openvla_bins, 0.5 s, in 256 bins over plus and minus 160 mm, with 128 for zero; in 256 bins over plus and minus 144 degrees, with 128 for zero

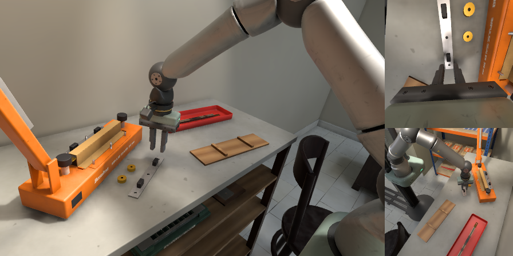R -107 58 750, -13 88 45, -96 -22 16, 22. Base. Camera 465, 13 -88 -45

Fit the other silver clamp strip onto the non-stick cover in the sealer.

122 156 131 128 128 128 51 128 128 128
